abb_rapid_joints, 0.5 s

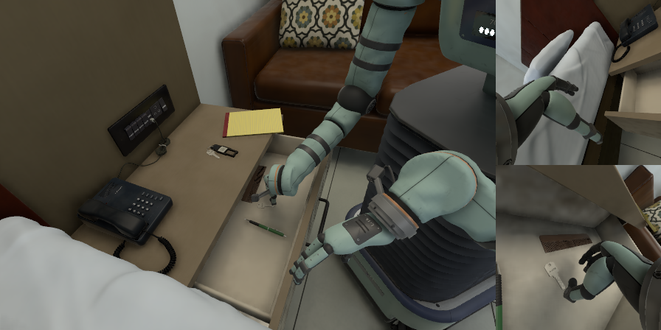R joints 26 7 -13 74 11 -113 163, 431 -276 30, 5 -1 -100, -21 -98 0, 20, tips 13 16 91, 14 62 92, 5 37 63. L joints 26 17 -40 124 -1 -94 77, 491 70 279, 34 0 -94, -94 0 -34, 81, tips 13 10 103, 18 -89 104, 3 -89 105. Torso joints 75. Camera 624 206 681, -19 -69 -69, -92 37 -11
T_ROB_R: MoveAbsJ [25.5,7.1,-13.1,73.5,10.9,-113.5,162.8], vmax, fine, tool0;
T_ROB_R: g_MoveTo 20.2;
T_ROB_R: Set_thumb [13.3,16.5,90.6];
T_ROB_R: Set_index [13.7,61.9,91.6];
T_ROB_R: Set_middle [5.3,36.6,62.5];
T_ROB_L: MoveAbsJ [26.3,17.3,-40.0,124.3,-0.6,-93.9,77.3], vmax, fine, tool0;
T_ROB_L: g_MoveTo 80.6;
T_ROB_L: Set_thumb [12.8,10.3,103.3];
T_ROB_L: Set_index [17.8,-89.0,104.3];
T_ROB_L: Set_middle [3.4,-89.5,105.3];
Set_torso [75.1];

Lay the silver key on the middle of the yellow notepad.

T_ROB_R: MoveAbsJ [33.9,7.4,-14.6,58.0,9.7,-104.6,163.2], vmax, fine, tool0;
T_ROB_R: g_MoveTo 20.6;
T_ROB_R: Set_thumb [13.3,16.2,90.6];
T_ROB_R: Set_index [13.2,62.2,92.0];
T_ROB_R: Set_middle [5.3,36.6,62.7];
T_ROB_L: MoveAbsJ [26.3,17.3,-40.0,124.3,-0.7,-93.9,77.3], vmax, fine, tool0;
